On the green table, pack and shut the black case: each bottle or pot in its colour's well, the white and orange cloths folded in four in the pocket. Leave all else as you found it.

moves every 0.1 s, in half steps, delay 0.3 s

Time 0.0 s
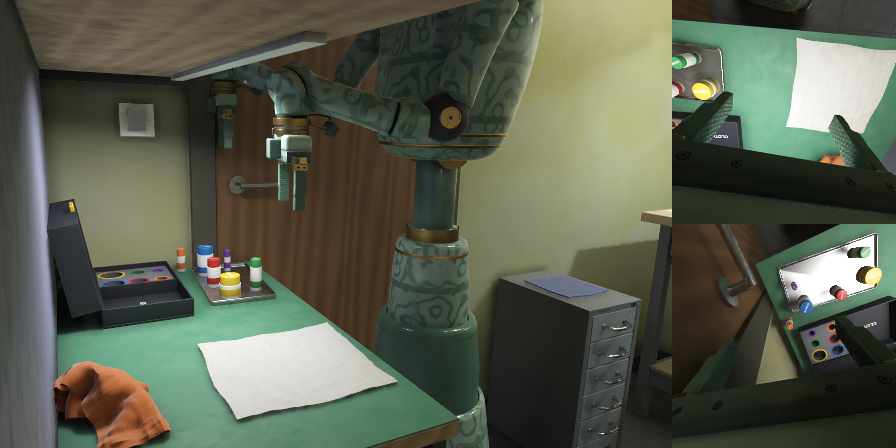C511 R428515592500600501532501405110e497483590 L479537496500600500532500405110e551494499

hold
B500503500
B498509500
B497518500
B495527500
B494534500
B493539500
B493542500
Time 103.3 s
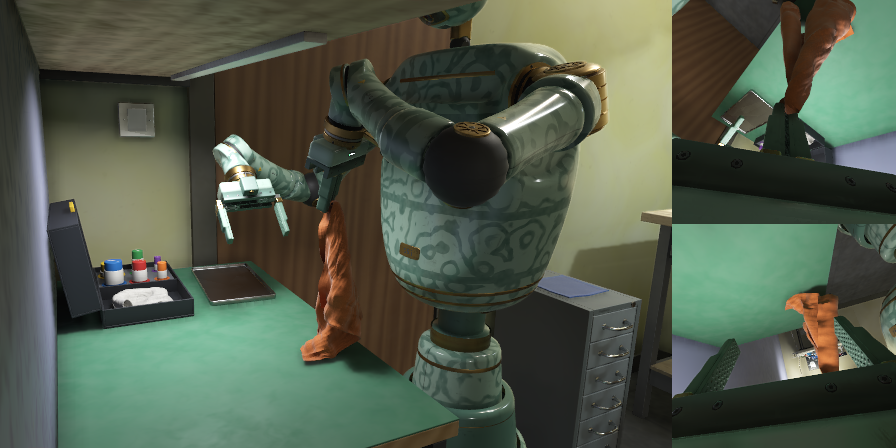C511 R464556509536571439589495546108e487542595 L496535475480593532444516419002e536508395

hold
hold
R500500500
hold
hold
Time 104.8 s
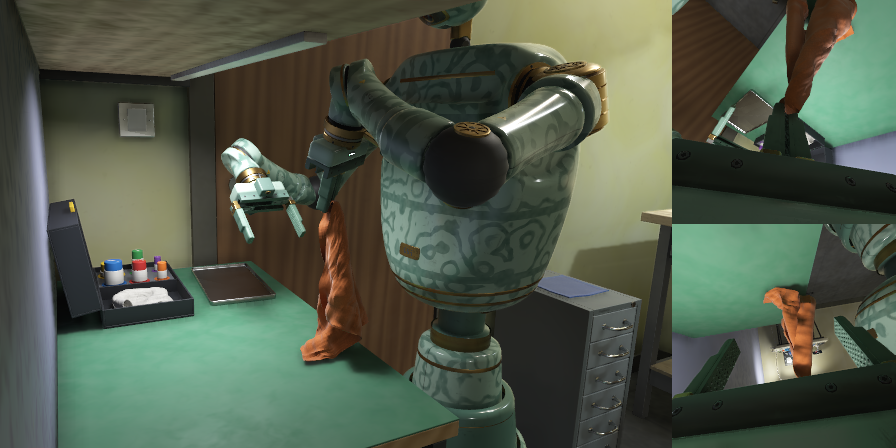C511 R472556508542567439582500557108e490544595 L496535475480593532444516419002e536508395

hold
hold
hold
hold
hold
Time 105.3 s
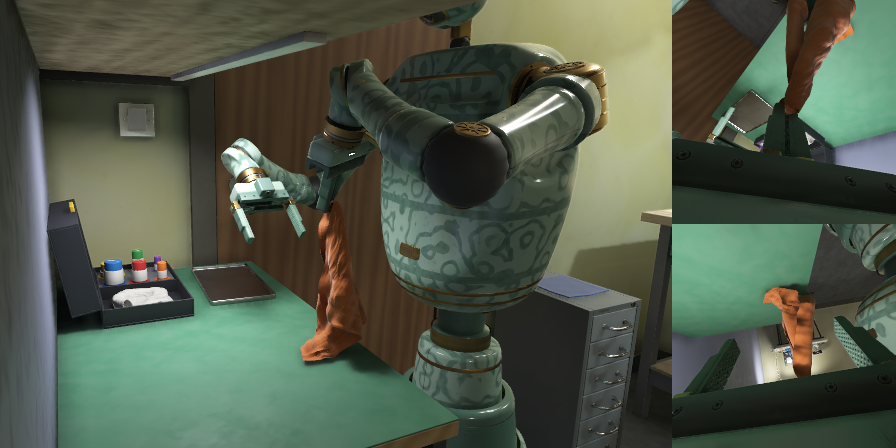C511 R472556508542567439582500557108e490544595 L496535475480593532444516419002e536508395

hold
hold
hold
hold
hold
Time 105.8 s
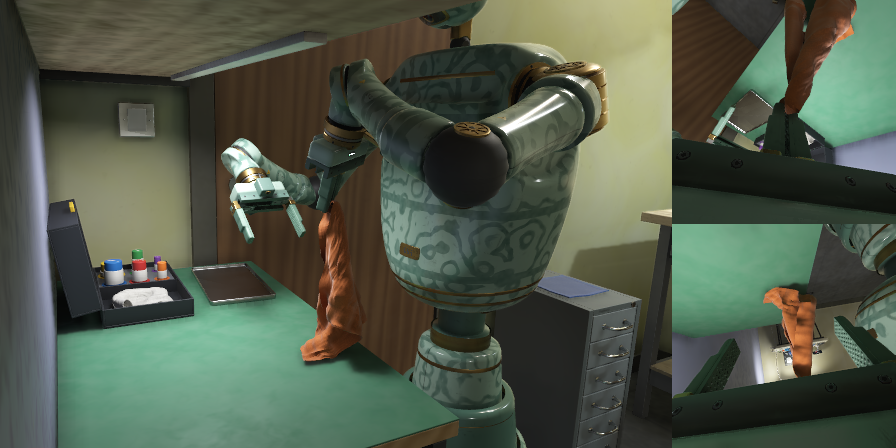C511 R472556508542567439582500557108e490544595 L496535475480593532444516419002e536508395

hold
hold
L500500500501494498500
L498500499501488496500
L496502499505478493500e499502502
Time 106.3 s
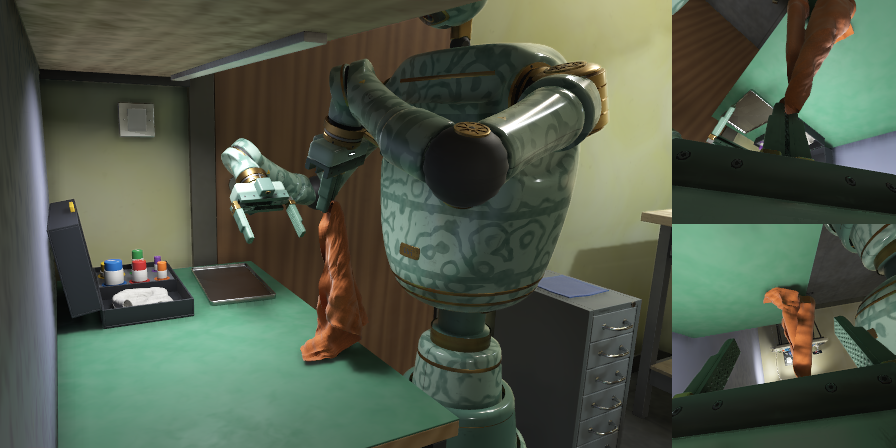C511 R472556508542567439582500557108e490544595 L496535475480593532444516419002e536508395

L494504498506470490500
L494504498507468488500
R501500498 L493502497507466488500
R504502495502506501500 L493504495507464488500
R506506491506512500493 L493506495507464488500
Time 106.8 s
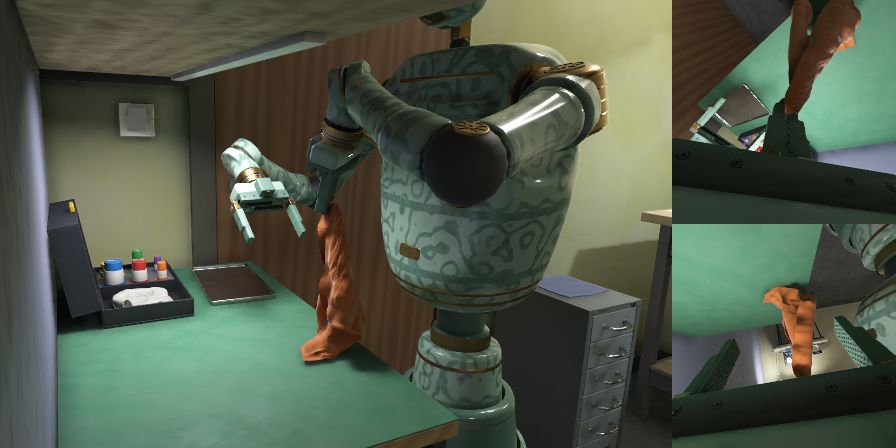C511 R472556508542567439582500557108e490544595 L494536475480593531462522410002e535508395

R510512485513520501500 L490506494505464487500e497496501
R514518482517526500493 L486508492505464487500e500502500
R517518479519530501500 L481512488505464487500
R518518477521532502493e506514485 L476518484504464489500
R516520476521532502500 L462526477504466491500
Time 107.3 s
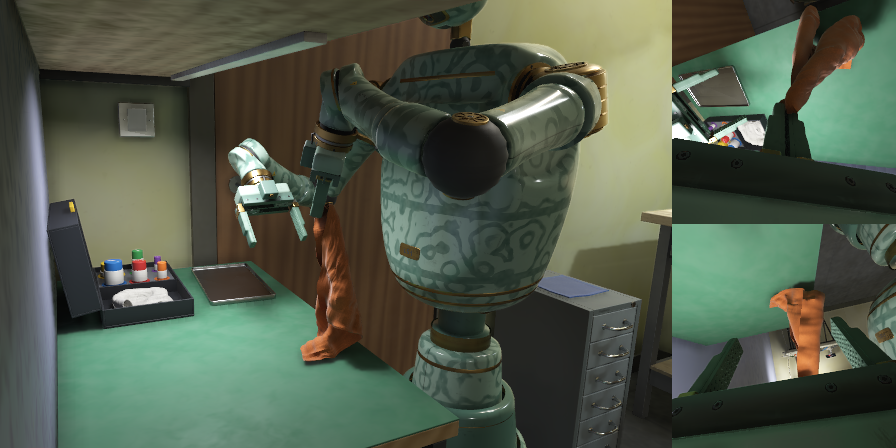C511 R473558505535571439588496547094e491545595 L492538473481594530497530405002e535505395

R515520478519532501493 L446536468504466491500
R517518479519532501500 L432548460501472492500
R519518479521532502493 L423554455497480497500
R516520481521532502500e491514462 L424558453496484499500
R516520481519532501493 L429560455496488499500
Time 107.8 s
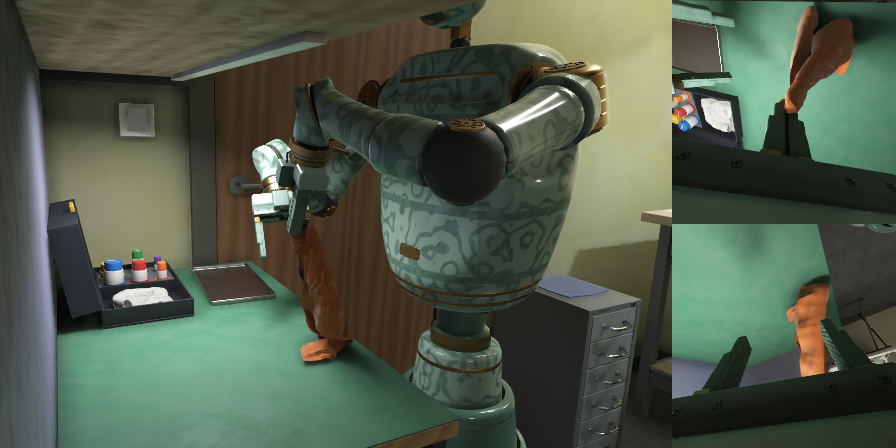C511 R477564499517583446598491517080e492548591 L481545467482595527531532410002e535507396

R519518479519532501500 L433562457496492500500
R519518479522532500493 L436562460493494502500
R518518481522532500500 L440562461
R519518484519532501494e489508446 L442562462494498504500
R519516484519530501500e491508445 L446560464494500504500
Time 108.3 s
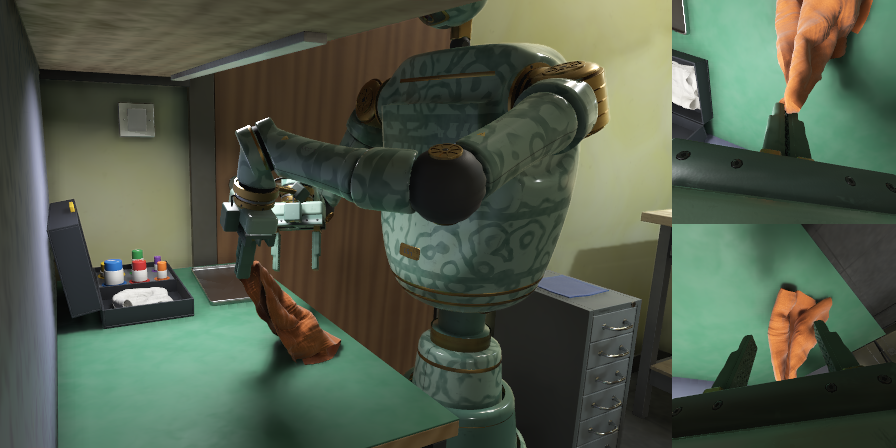C511 R482569493500592460599493485059e489551580 L461562455482596522542528414002e532514402

R517516483517528500497e486500447 L449556465494500504500
R513512488513522499500e480492462 L459546473495500502500
R509506493509514499500e479490477 L472532483
R505502498504508500500e485492488 L486514492
hold
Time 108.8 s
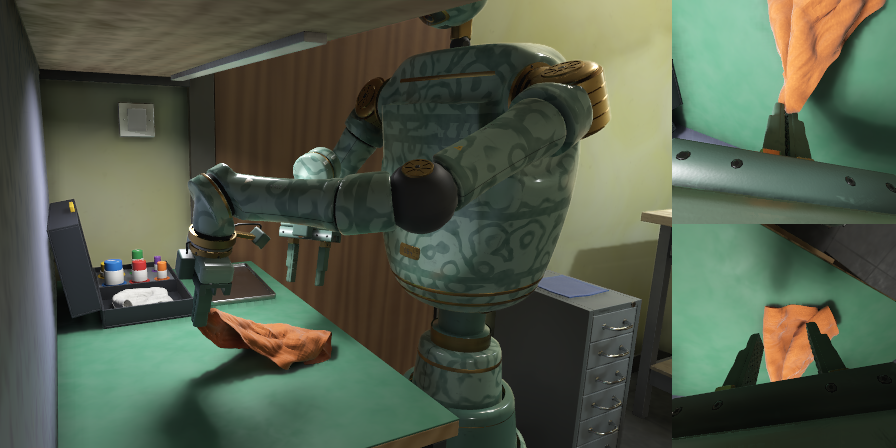C511 R487574488491597478590499457050e485553565 L446579445480596517543525413002e527520413

L500498500
hold
hold
R504500484501504498500e486490482
R504500467503512499500e472482463
R504498457504520495500e472480446
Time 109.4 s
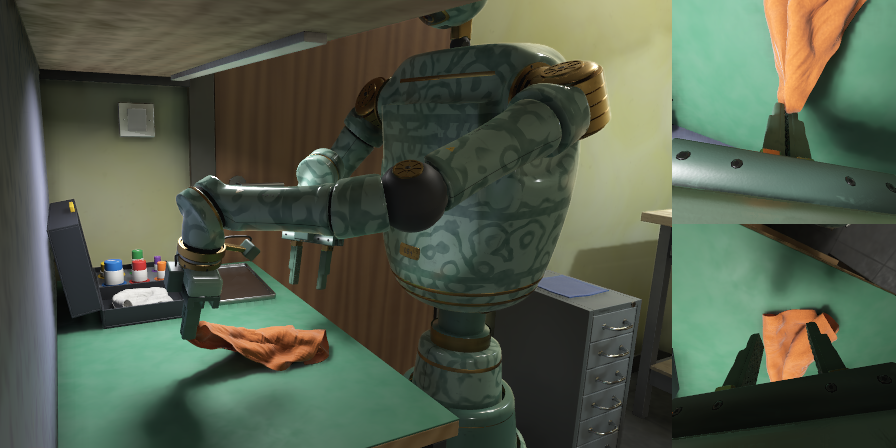C511 R487575488490598482588500452050e482551562 L443582443480596517543524413002e524520417

R507498454505528493496e474478440
R506498457507532494500
R506498464507534492500
R506500468506534491500e483476455
R505502470506534491495e480472458
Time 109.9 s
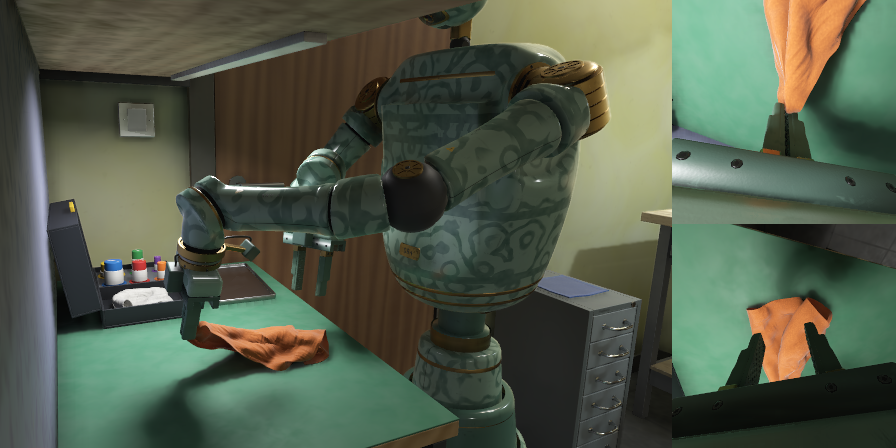C511 R489575478491599487578499437046e476547551 L443582443480596517543524413002e524520417

R506504468506534491500
R506510462506534491500
R509520454505532493500
R508528452505528493500
R505528459504522495500
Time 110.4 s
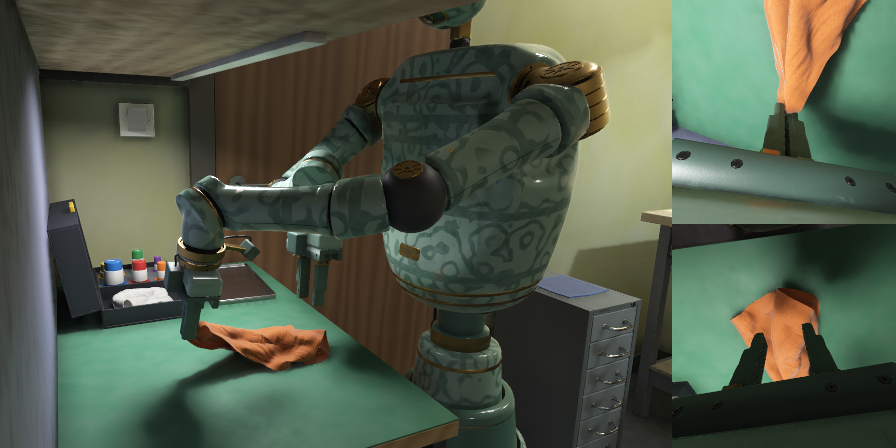C511 R490576469496600496553499415041e471540538 L443582443480596517543524413002e524520417

R503522469501512498500
R504512484500504500500
hold
hold
hold
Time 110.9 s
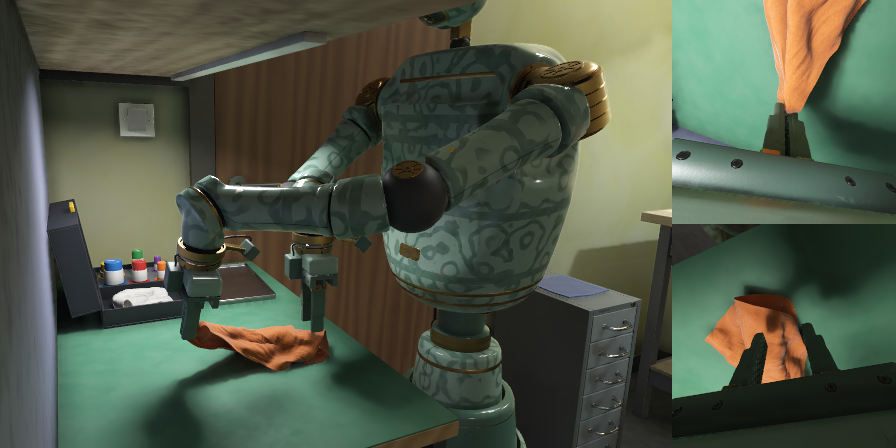C511 R491583458500600501535501406041e477541527 L443582443480596517543524413002e524520417

R500516496
R498532493
R498540493e526522504
R500540496
R501536498
R500528500
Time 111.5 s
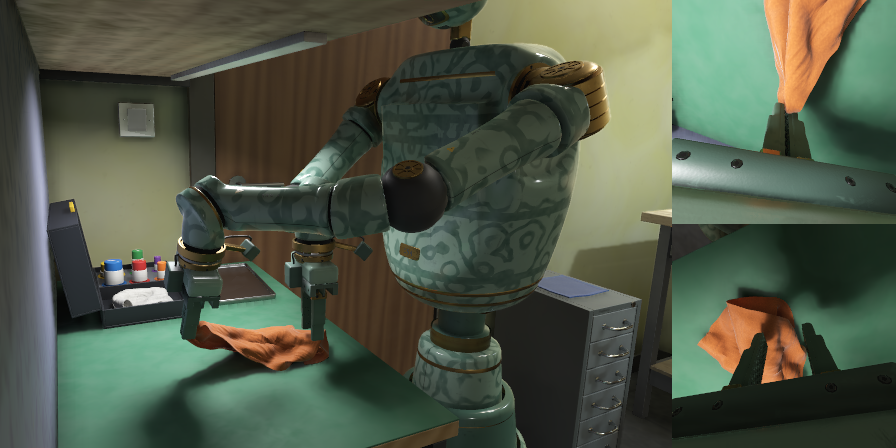C511 R491587457500600501535501406041e479543527 L443582443480596517543524413002e524520417

R500516500
hold
hold
hold
R500498504500500500490
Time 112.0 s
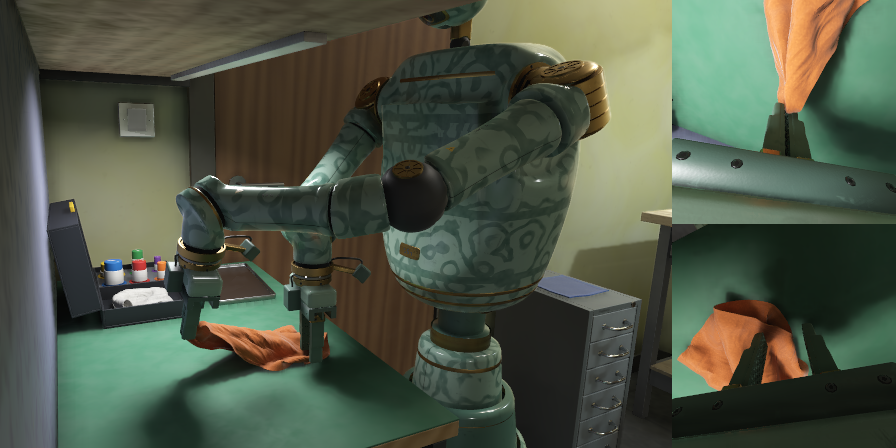C511 R491595456500600501535501406041e483546527 L443582443480596517543524413002e524520417

R499498508500500500481
R498500510
R497500507498500499490
R497498507
R496498509500500500494
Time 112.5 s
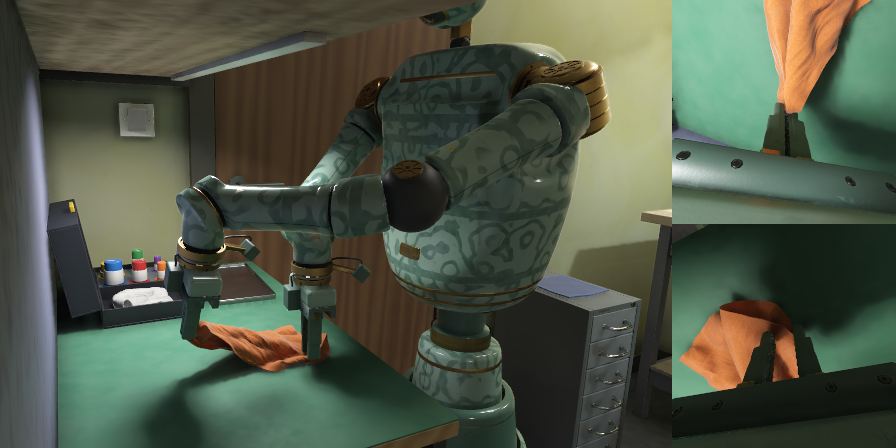C511 R491595457500600501535501406022e483546528 L443582443480596517543524413002e524520417

R496500509
R499500508500500500505
R500498506
R498498506500502500495
R498498506
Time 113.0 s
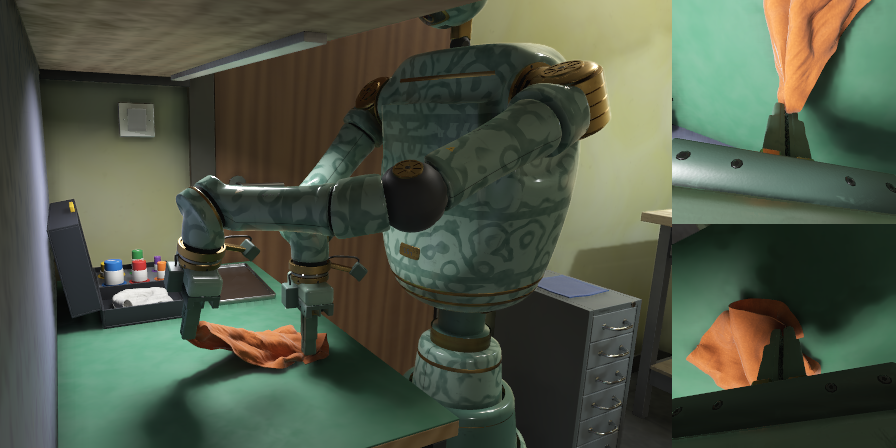C511 R490595460500600500535500406002e482547531 L443582443480596517543524413002e524520417

R498500506
R499500504
R499496504
R501488503
R501478503
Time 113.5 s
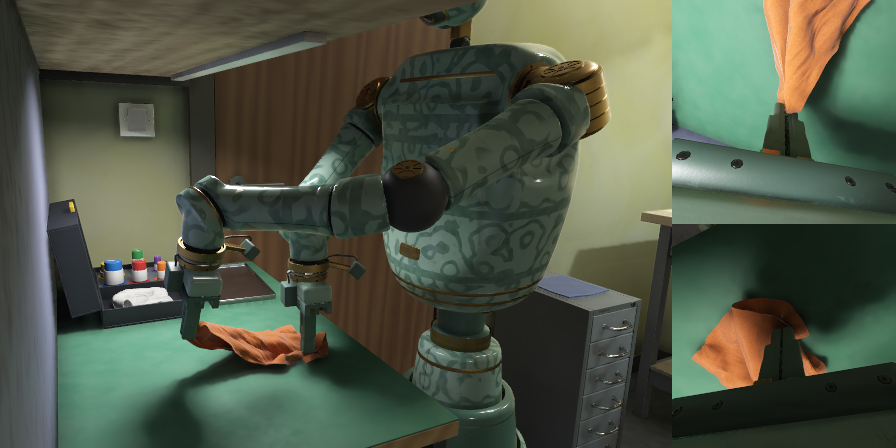C511 R489595461500600500534500406001e482547532 L443582443480596517543524413002e524520417

R500466500
R500460500
R502466501
R502476501
R502486501
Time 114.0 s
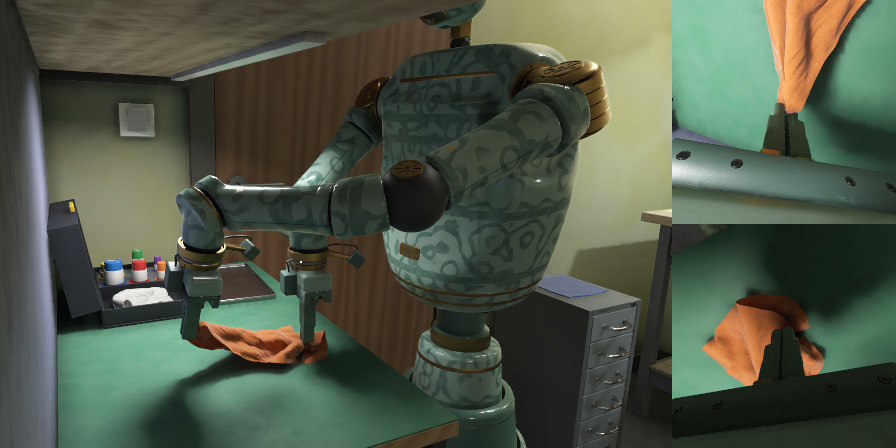C511 R489589461500600500534500406001e479545532 L443582443480596517543524413002e524520417

R500494500502498501500
hold
R502500501500500500500
R502500501
hold
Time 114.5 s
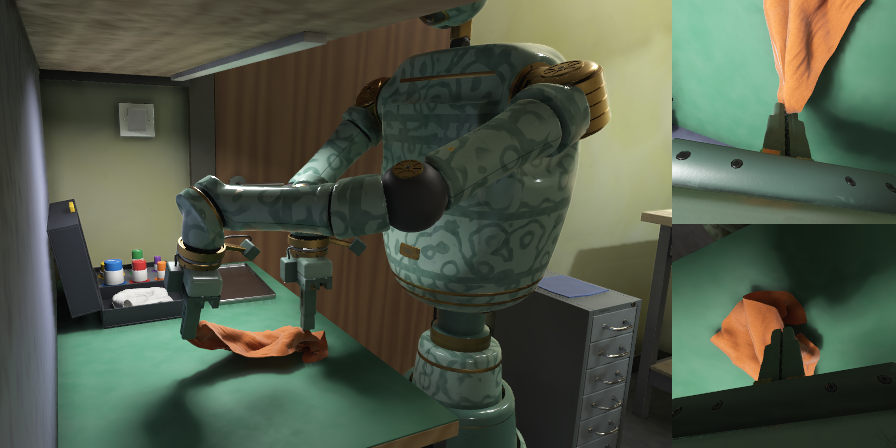C511 R489585461500600501535501406001e477543531 L443582443480596517543524413002e524520417

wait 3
R500508515
R499516530500500500514
R498514532e503516531
R499502523499498502514
R496486509495494507500
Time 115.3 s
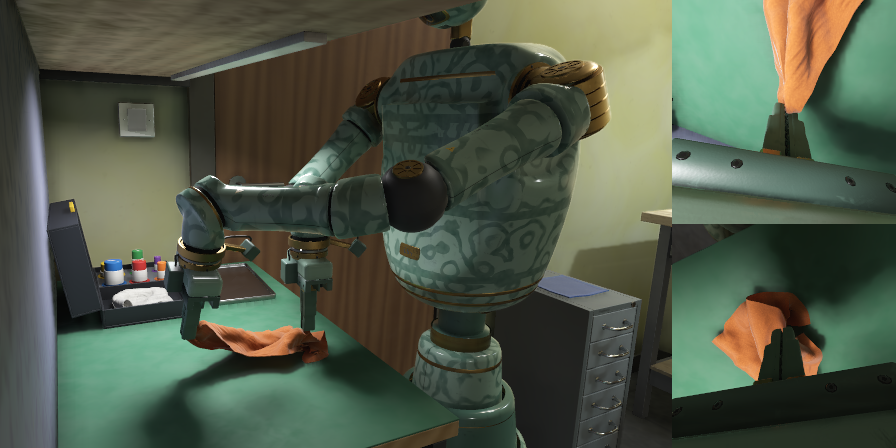C511 R489586464500600501535501406001e477543532 L443582443480596517543524413002e524520417

R493472495490490513506
R491476479488486521500
R490488464485482526504
R492496456487480527500
R493498457488482525500
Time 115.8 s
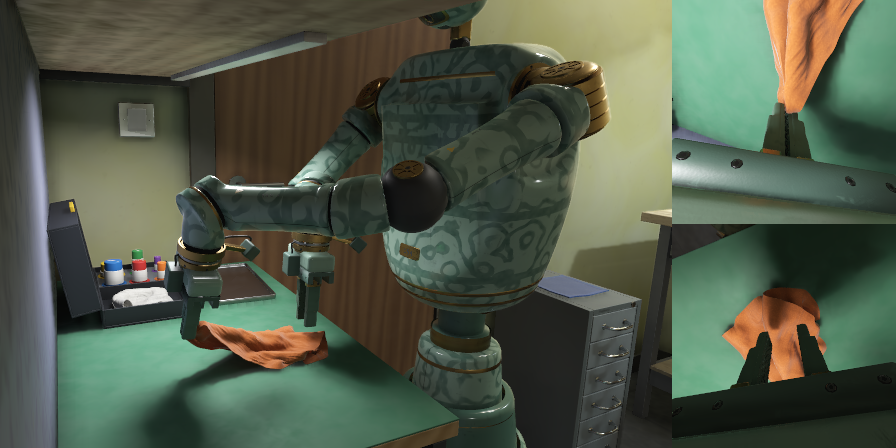C511 R488584466493600495540498408030e476545538 L443582443480596517543524413002e524520417

R493500467490486520500
R495500479492490514500
R498500489
R501500498499500502503
R502500501500500500500
